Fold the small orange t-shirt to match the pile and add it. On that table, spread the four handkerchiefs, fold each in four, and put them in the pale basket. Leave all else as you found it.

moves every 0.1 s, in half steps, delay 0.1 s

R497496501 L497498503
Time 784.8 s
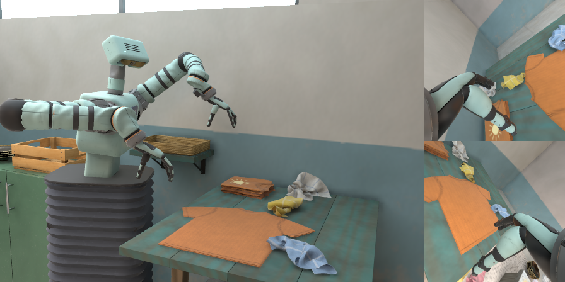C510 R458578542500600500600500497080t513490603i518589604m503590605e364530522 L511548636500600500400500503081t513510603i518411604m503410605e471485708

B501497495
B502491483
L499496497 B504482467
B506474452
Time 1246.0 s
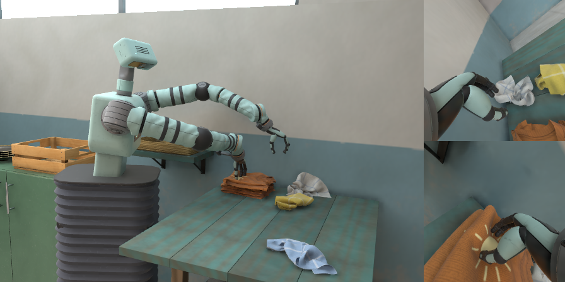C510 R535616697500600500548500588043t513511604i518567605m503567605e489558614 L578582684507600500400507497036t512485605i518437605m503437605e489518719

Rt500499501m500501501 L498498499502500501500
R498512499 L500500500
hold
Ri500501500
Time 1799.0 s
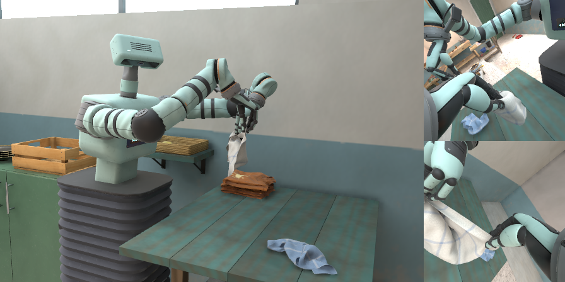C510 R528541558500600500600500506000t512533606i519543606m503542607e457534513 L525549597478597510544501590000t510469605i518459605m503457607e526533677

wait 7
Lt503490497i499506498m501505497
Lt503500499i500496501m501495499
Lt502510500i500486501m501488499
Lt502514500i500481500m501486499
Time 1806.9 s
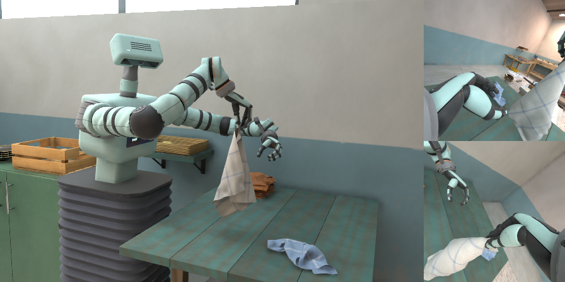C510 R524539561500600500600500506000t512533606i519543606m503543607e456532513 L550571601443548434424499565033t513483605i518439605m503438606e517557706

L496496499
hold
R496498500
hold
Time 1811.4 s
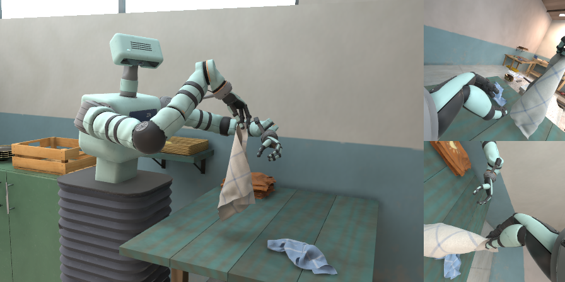C510 R526538559535587466572498570000t511533606i518542605m503543607e457545514 L550571601443548434424499565033t513483605i518439605m503438606e517557706

R497498497489478485500
R496498499489478485500
R497500497489476485500
R497498497489476485500e496538505
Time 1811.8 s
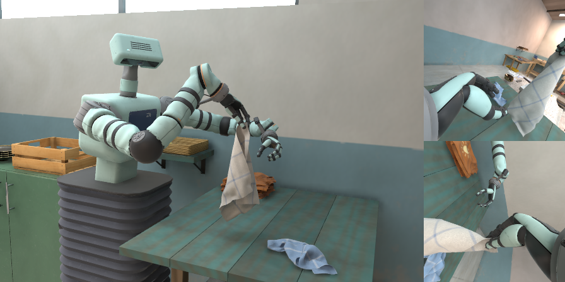C510 R527538559551579467558497582000t511533606i518542605m503543607e455551514 L550571601443548434424499565033t513483605i518439605m503438606e517557706

R499498497489476483500
R499498497489476483500
R497498497489476485500
R496498499490482487500
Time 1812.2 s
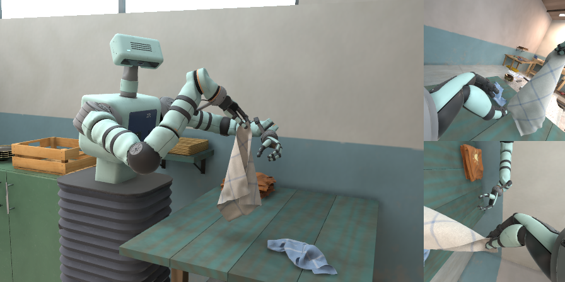C510 R527538558566569472541498591000t511533606i518542605m503542607e453559514 L550571600443548434424499565033t513483605i518439605m503438606e517557706

R498498499493488491500
hold
hold
R496496499500500500500
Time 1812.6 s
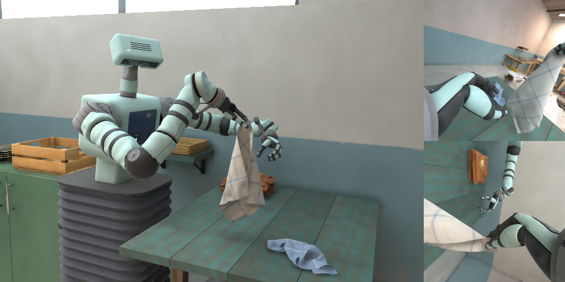C510 R528538558572564474533500594000t511533606i518541605m503542607e453561515 L550571601443548434424499565033t513483605i518439605m503438606e517557706

hold
hold
hold
hold
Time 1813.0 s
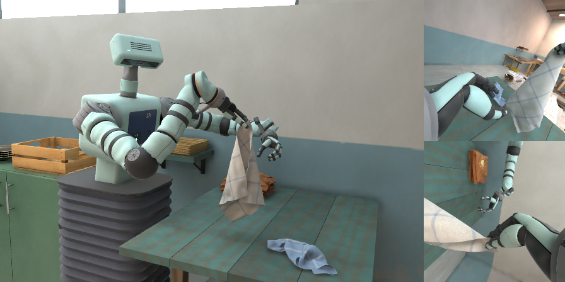C510 R527538558572564474533500594000t511533606i518541605m503542607e453560514 L550571601443548434424499565033t513483605i518439605m503438606e517557706

hold
hold
hold
hold
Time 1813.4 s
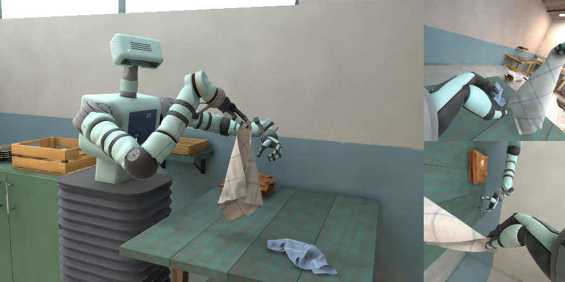C510 R527538558572564474533500594000t511533606i518541605m503542607e453560514 L550571601443548434424499565033t513483605i518439605m503438606e517557706

hold
hold
hold
hold
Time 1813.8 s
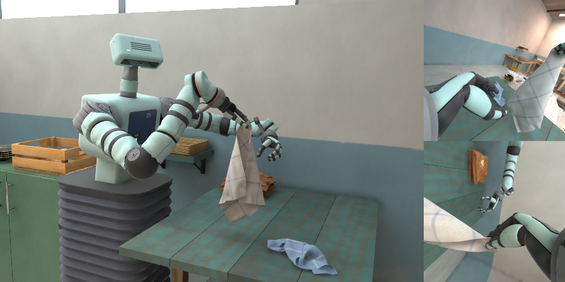C510 R527538558572564474533500594000t511533606i518541605m503542607e453560514 L550571601443548434424499565033t513483605i518439605m503438606e517557706

hold
hold
hold
hold
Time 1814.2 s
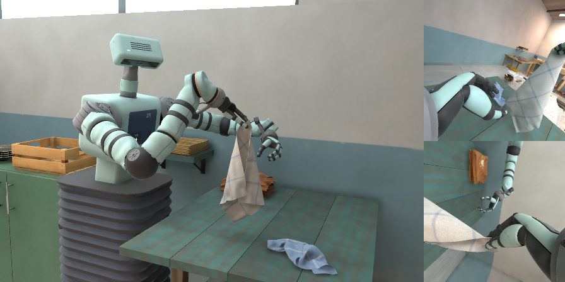C510 R527538558572564474533500594000t511533606i518541605m503542607e453560514 L550571601443548434424499565033t513483605i518439605m503438606e517557706

hold
hold
hold
hold
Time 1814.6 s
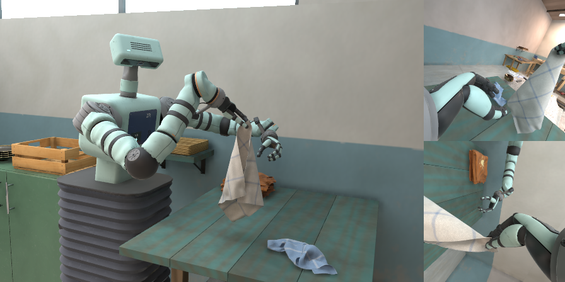C510 R527538558572564474533500594000t511533606i518541605m503542607e453560514 L550571601443548434424499565033t513483605i518439605m503438606e517557706

hold
hold
R497498503494496500500
R497500503487492499500
R496500505481490499500
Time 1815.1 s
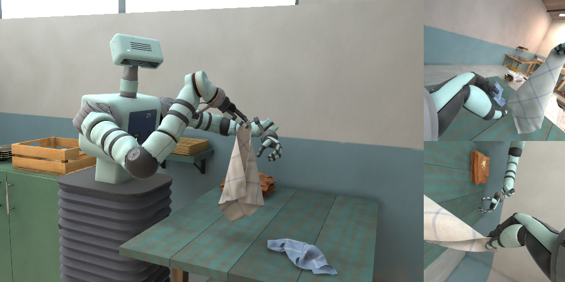C510 R527538558573563473531505595000t511533606i518541605m503542607e453560514 L550571601443548434424499565033t513483605i518439605m503438606e517557706

R493500506475488499500
R493500506472486500500
R493502508474486501500
R493502508474486501500
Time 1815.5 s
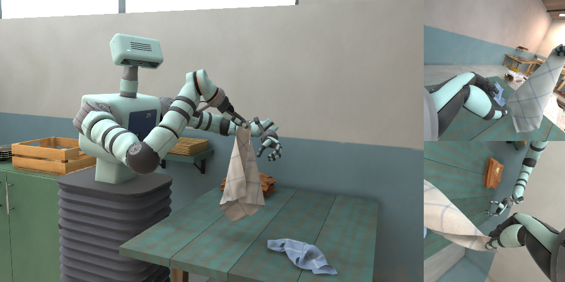C510 R527539559576557469521524595000t511533606i518541605m503542607e454556514 L550571601443548434424499565033t513483605i518439605m503438606e517557706

R495502507472486500500e509490505
R494502504472486500500e510492508
R493500506473486498500
R493500506473488498500
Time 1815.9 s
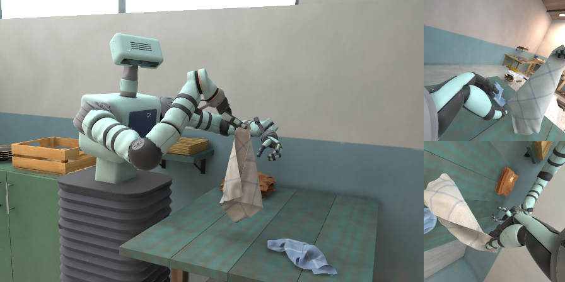C510 R526540561580549466511544589000t511533606i518541605m503543607e455553515 L550571601443548434424499565033t513483605i518439605m503438606e517557706

R493502506472488500500
R493502506474486501500
R493500506474486501500
R494502504472486500500
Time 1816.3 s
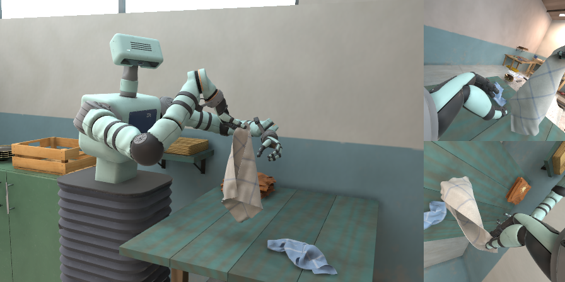C510 R526541562584542465503561579000t511533606i518541605m503543607e457550515 L550571601443548434424499565033t513483605i518439605m503438606e517557706

R494502504473486498500
R493502506473488498500
R493500506472488500500
R493500506474486501500
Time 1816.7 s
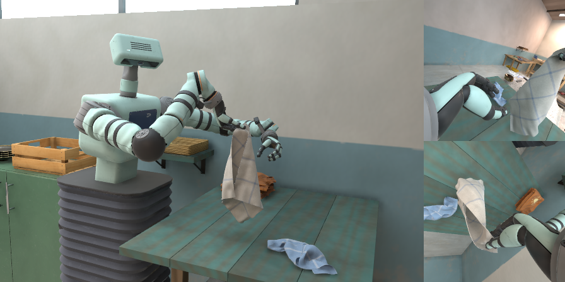C510 R525541563588533465496577564000t511533606i518541605m503543607e458547515 L550571601443548434424499565033t513483605i518439605m503438606e517557706

R494502504474486501500e508500507
R494502504472486500500
R493502506472486500500
R493500506475488499500
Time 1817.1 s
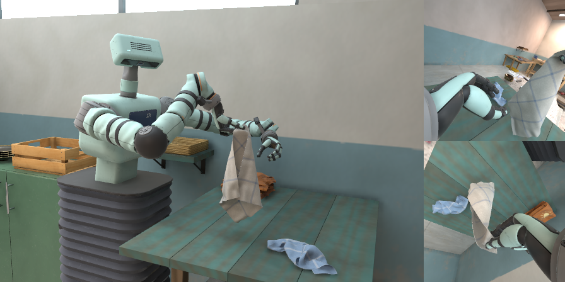C510 R524542564591526469490589545000t511533606i518541605m503543607e459545516 L550571601443548434424499565033t513483605i518439605m503438606e517557706

R494500504475488499500
R494500504472486500500
R494502504472486500500
R494502504474486501500
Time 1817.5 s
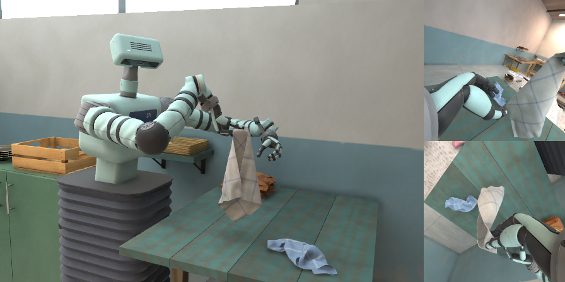C510 R524543566594520474487596524000t511533606i518541605m503543607e460543516 L550571601443548434424499565033t513483605i518439605m503438606e517557706

R494500504475488499500
R494500504479490498500
R495498502485492501500
R496498500491496501500e503508503
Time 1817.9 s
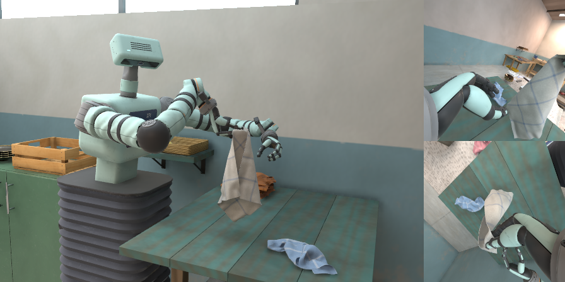C510 R523543567596516479486599507000t511533606i518541605m503543607e460542517 L550571601443548434424499565033t513483605i518439605m503438606e517557706

hold
hold
hold
hold
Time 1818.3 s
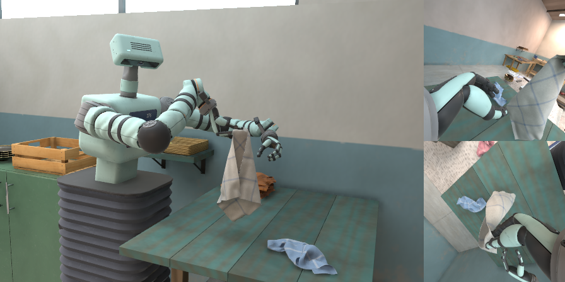C510 R523544567596516479485599506000t511533606i518541605m503543607e461543517 L550571601443548434424499565033t513483605i518439605m503438606e517557706

hold
hold
hold
hold
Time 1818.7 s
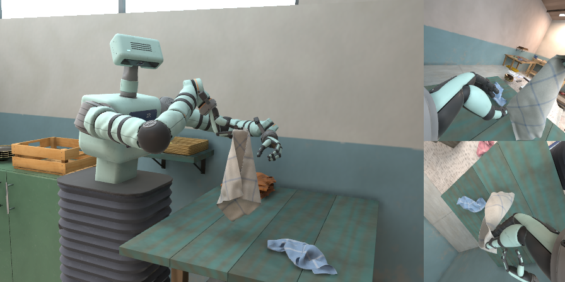C510 R523544567596515479485599506000t511533606i518541605m503543607e461543517 L550571601443548434424499565033t513483605i518439605m503438606e517557706

hold
hold
hold
hold
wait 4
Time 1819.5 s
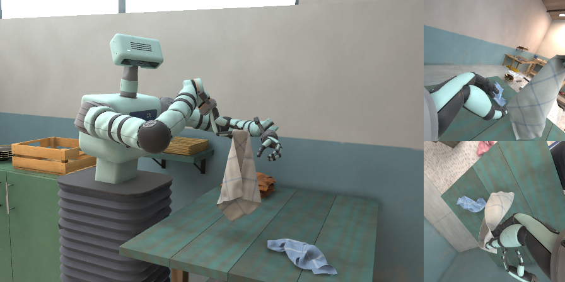C510 R523544567596516479485599506000t511533606i518541605m503543607e461543517 L550571601443548434424499565033t513483605i518439605m503438606e517557706

hold
hold
hold
hold
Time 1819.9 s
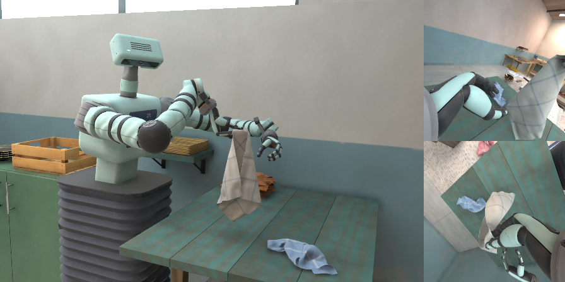C510 R523544567596516479485599506000t511533606i518541605m503543607e461543517 L550571601443548434424499565033t513483605i518439605m503438606e517557706

hold
hold
hold
hold
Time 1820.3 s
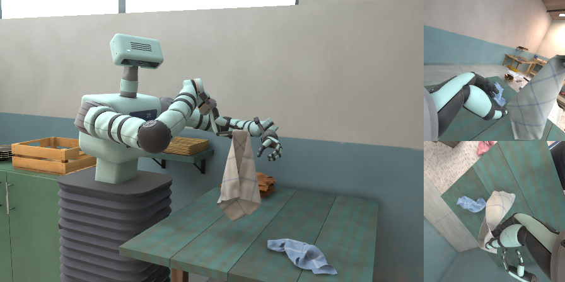C510 R523544567596516479485599506000t511533606i518541605m503543607e461543517 L550571601443548434424499565033t513483605i518439605m503438606e517557706

hold
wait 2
R492496503501494498500 L498496499500504500500t500496500i500504500m500504500
R489492506501486498500 L501496498498506499500t500496499i500502499m500502499
R486490509500478500500 L501498496498508499500t500492498i500505499m500503499
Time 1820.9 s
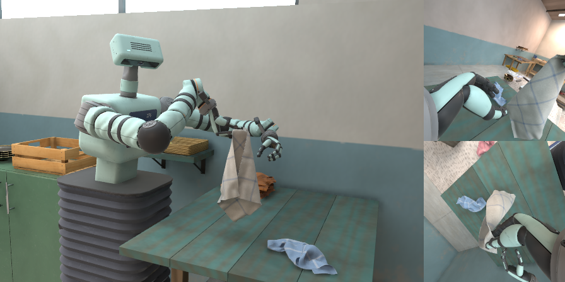C510 R523543567597515482486599506000t511533606i518541605m503543607e460544517 L550571601442548435425500567029t513482605i518441605m503440606e517558705

R480490514500472500500 L501498496500510500500t500499500i500501500m500501500
R479490515500468500500 L501496496500512500500t500497500i500502500m500502500
R479490515500468500500 L500496496501512498500t500495499i500504499m500502499
R479488515500470500500 L499496497501512498500t500501500i500500501m500501500
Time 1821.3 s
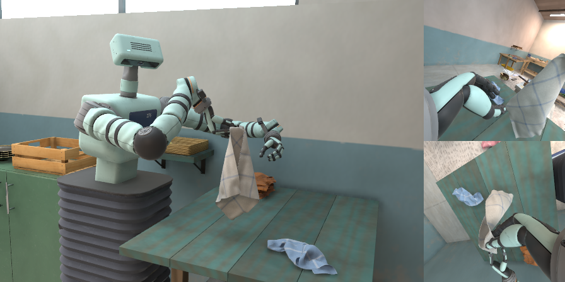C510 R519542571599515504485599502000t511533606i518541605m503543607e457549515 L551571600436548439431500572022t513477604i518444605m504442605e519559701

R479488515500470500500e493530502 L498496499500512500500i500498501
R478490517500468500500 L498496499500512500500t500503501
R478488519500468500500 L497496497500512500500
R478488517500470500500 L497496492500512500500
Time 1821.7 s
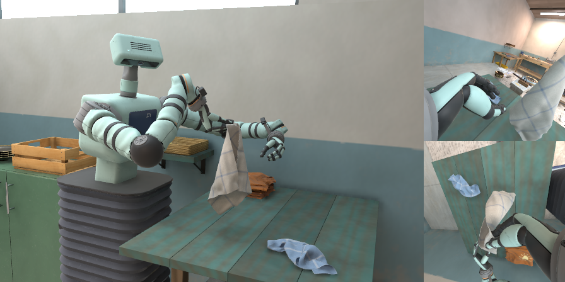C510 R515540576595516527484599498000t511533606i518541605m503543607e456553514 L551571600431548446438500579023t513478604i518443606m504443605e520560697

R478490517501470498500 L494496489500514500500
R478490519501470498500 L489494485501514498500
R476488518500468500500 L486492480501514498500
R475488520500468500500e502516507 L485494477500514500500e506508457
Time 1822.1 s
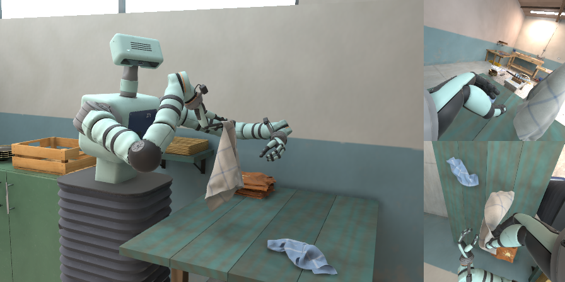C510 R510538581586515549485599495000t511533606i518541605m503543607e455556514 L550570597426548453447500585023t513478604i518443606m504443605e521559691

R475490520500470500500e505516510 L483494476500514500500e504508457
R481490516500476500500 L486494482500512500500e503504465
R485492511500484500500 L488494487500508500500e502504473
R491494507500492500500
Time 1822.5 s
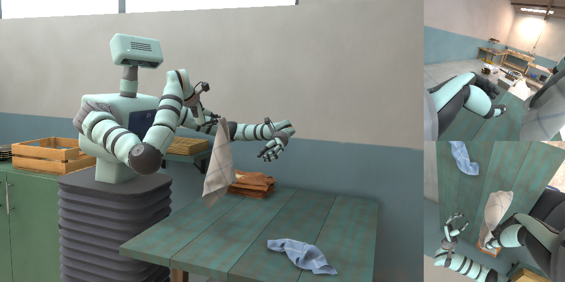C510 R505536585574515565487599492000t511533606i518541605m503543607e455558516 L547570593421548461456500590023t513478604i518443606m504443605e522561684

L494496498
hold
hold
hold
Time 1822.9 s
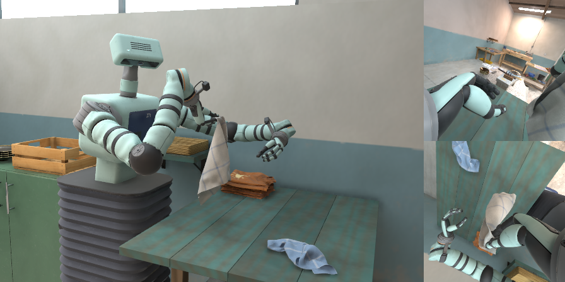C510 R505536586573515567487599492000t511533606i518541605m503543607e455558516 L547570592421548462456500590023t513478604i518443606m504443605e522561683

hold
hold
hold
hold
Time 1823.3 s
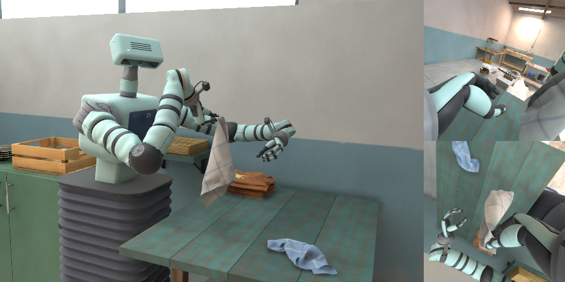C510 R505536585573515567487599492000t511533606i518541605m503543607e455558516 L547570592421548462456500590023t513478604i518443606m504443605e522561683

hold
hold
hold
hold
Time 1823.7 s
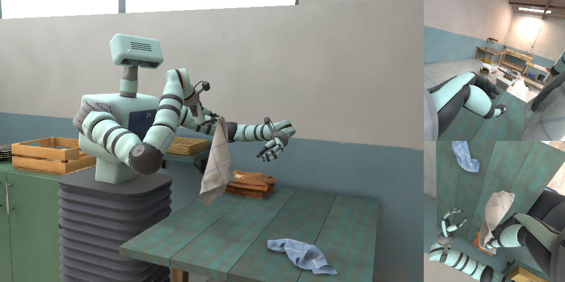C510 R505536585573515567487599492000t511533606i518541605m503543607e455558516 L547570592421548462456500590023t513478604i518443606m504443605e522561683

hold
hold
hold
hold
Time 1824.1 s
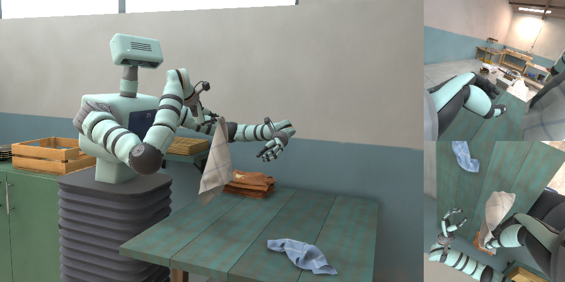C510 R505536585573515567487599492000t511533606i518541605m503543607e455558516 L547570592421548462456500590023t513478604i518443606m504443605e522561683

hold
hold
hold
hold
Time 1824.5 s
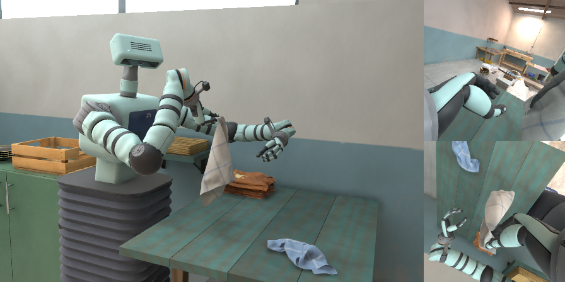C510 R505536585573515567487599492000t511533606i518541605m503543607e455558516 L547570592421548462456500590023t513478604i518443606m504443605e522561683

hold
hold
hold
hold
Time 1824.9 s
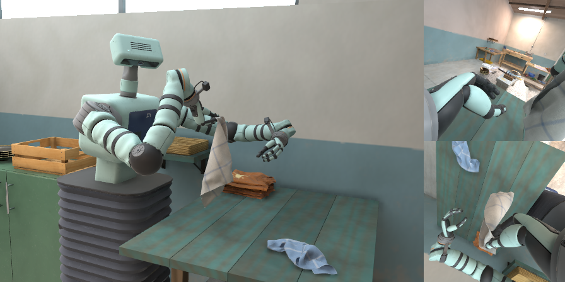C510 R505536585573515567487599492000t511533606i518541605m503543607e455558516 L547570592421548462456500590023t513478604i518443606m504443605e522561683

hold
hold
hold
hold
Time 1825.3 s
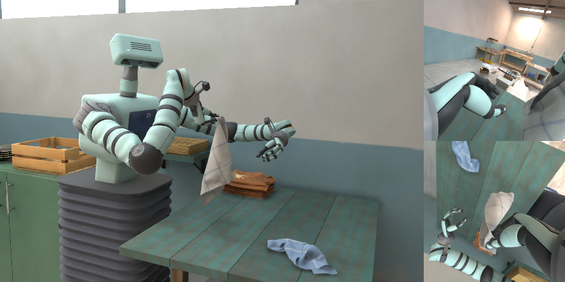C510 R505536585573515567487599492000t511533606i518541605m503543607e455558516 L547570592421548462456500590023t513478604i518443606m504443605e522561683

hold
hold
hold
hold
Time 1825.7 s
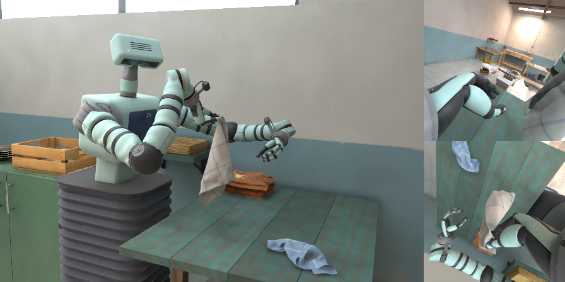C510 R505536585573515567487599492000t511533606i518541605m503543607e455558516 L547570592421548462456500590023t513478604i518443606m504443605e522561683

hold
hold
hold
L485490494500498500500
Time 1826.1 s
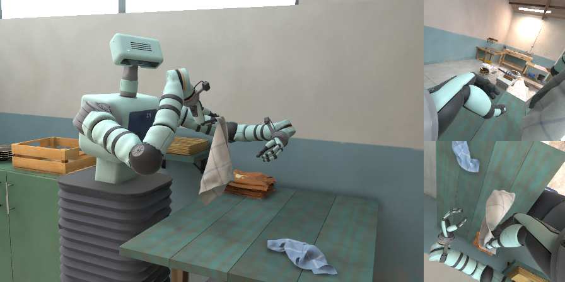C510 R505536585573515567487599492000t511533606i518541605m503543607e455558516 L547570592421548462456500590023t513478604i518443606m504443605e522561683

L471484487500494500500
L459482480500492500500
L452480475500490500500
L450482474500488500500
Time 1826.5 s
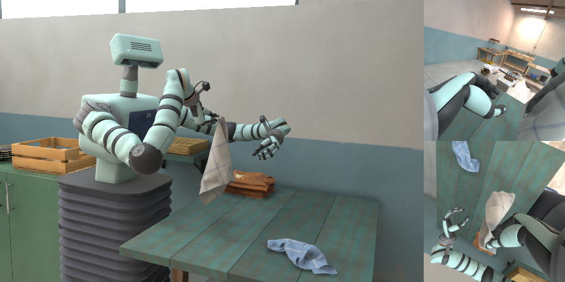C510 R505536585573515567487599492000t511533606i518541605m503543607e455558516 L540567588423548458452500588023t513478604i518443606m504443605e521561687

L451484477500488500500
L457488479500488500500
L460492480498490499500
L463496484500492500500
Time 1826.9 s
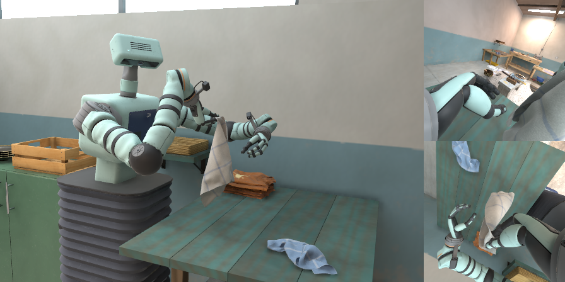C510 R505536585573515567487599492000t511533606i518541605m503543607e455558516 L530564583427548451444500583023t513478604i518443606m504443605e521561690

L466502487
L470508488
L472512489
L477514489
